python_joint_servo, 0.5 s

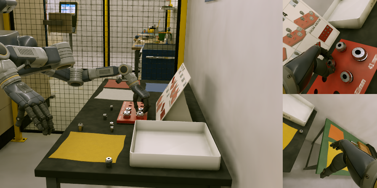R joints -19 106 69 122 -77 -98 -85, 360 -393 213, 0 0 -100, 96 -28 0, 96, tips 15 -12 123, 21 106 124, 4 106 125, -13 107 122, -28 104 102. L joints 45 67 -63 61 70 -66 -23, 646 299 40, 1 0 -100, -88 47 0, 25, tips 16 -26 124, 23 -66 126, 7 -66 125, -10 -43 56, -22 -42 51. Torso joints 537. Base. Camera 721 -1202 554, -5 96 -27, 100 6 2
right.servo_j([-0.333, 1.843, 1.199, 2.123, -1.342, -1.706, -1.489])
right.gripper.move(0.096)
right.move_thumb(0.015, -0.012, 0.123)
right.move_index(0.021, 0.106, 0.124)
right.move_middle(0.004, 0.106, 0.125)
right.move_ring(-0.013, 0.107, 0.122)
right.move_little(-0.028, 0.104, 0.102)
left.servo_j([0.790, 1.174, -1.095, 1.063, 1.225, -1.144, -0.405])
left.gripper.move(0.025)
left.move_thumb(0.016, -0.026, 0.124)
left.move_index(0.023, -0.066, 0.126)
left.move_middle(0.007, -0.066, 0.125)
left.move_ring(-0.010, -0.043, 0.056)
left.move_little(-0.022, -0.042, 0.051)
torso.move(0.537)
base.move(0.000, 0.000, 0.000)

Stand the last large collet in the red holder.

left.servo_j([0.788, 1.174, -1.095, 1.060, 1.225, -1.144, -0.407])
left.gripper.move(0.043)
left.move_thumb(0.016, -0.017, 0.124)
left.move_index(0.023, -0.076, 0.126)
left.move_middle(0.007, -0.076, 0.126)
left.move_ring(-0.010, -0.041, 0.058)
left.move_little(-0.021, -0.040, 0.054)
